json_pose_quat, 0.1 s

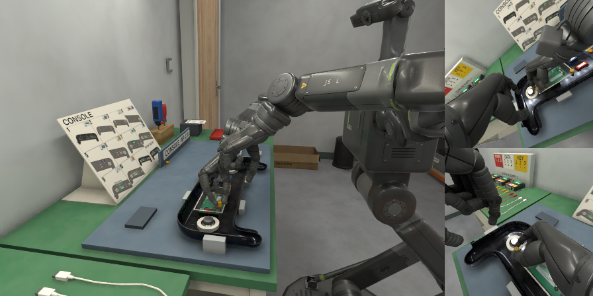R 471 277 76, -30 52 -80, 87 50 0, 2, tips 16 34 125, 16 58 126, 7 44 66, -10 42 59, -22 40 53. L 420 313 166, 0 0 -100, -100 0 0, 24, tips 15 -19 124, 15 -74 125, 6 -43 74, -10 -40 66, -21 -39 59. Base. Camera 357 877 428, 16 -93 -32, -98 -18 1
{"right": {"position": [0.471, 0.277, 0.076], "rotation": [0.275, -0.476, -0.820, -0.158], "gripper": 0.002, "thumb": [0.016, 0.034, 0.125], "index": [0.016, 0.058, 0.126], "middle": [0.007, 0.044, 0.066], "ring": [-0.010, 0.042, 0.059], "little": [-0.022, 0.040, 0.053]}, "left": {"position": [0.420, 0.313, 0.166], "rotation": [0.001, -0.706, 0.708, 0.001], "gripper": 0.024, "thumb": [0.015, -0.019, 0.124], "index": [0.015, -0.074, 0.125], "middle": [0.006, -0.043, 0.074], "ring": [-0.010, -0.040, 0.066], "little": [-0.021, -0.039, 0.059]}, "base": [0.000, 0.000, 0.000]}

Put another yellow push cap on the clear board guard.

{"right": {"position": [0.471, 0.277, 0.073], "rotation": [0.275, -0.477, -0.820, -0.159], "gripper": 0.000, "thumb": [0.017, 0.040, 0.123], "index": [0.017, 0.053, 0.124]}, "left": {"position": [0.420, 0.312, 0.166], "gripper": 0.025, "little": [-0.021, -0.040, 0.059]}}
